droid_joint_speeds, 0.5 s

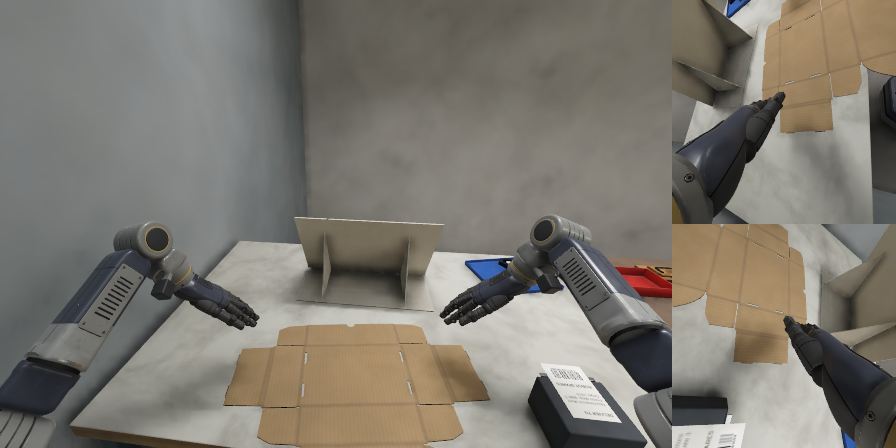R joints 24 86 -53 29 76 -95 -67, 646 -277 907, -9 -23 -97, 34 91 -25, 27, tips 55 104 74, 26 140 101, 5 153 102, -17 144 98, -40 123 85. L joints 44 75 -49 62 72 -100 -45, 567 330 907, -14 19 -97, -57 79 24, 28, tips 56 -104 75, 26 -141 101, 4 -153 102, -18 -145 97, -40 -123 85. Torso joints 469. Base. Head 6 23. Camera 129 10 1366, 91 10 -40, 11 -99 0

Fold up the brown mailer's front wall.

[0.00, 0.00, 0.00, 0.01, 0.00, 0.00, 0.01, 0.72, 0.000, 0.000, 0.000, -0.001, -0.008, 0.008, 0.000, 0.000, 0.000, 0.000, 0.000, 0.000, 0.000, 0.000, 0.000, 0.00, 0.00, 0.00, 0.00, 0.00, 0.00, 0.00, 0.70, 0.000, 0.000, 0.000, 0.000, 0.000, 0.000, 0.000, 0.000, 0.000, 0.000, 0.000, 0.000, 0.000, 0.000, 0.000, 0.000, 0.111, 0.006, -0.008, 0.00, 0.00]
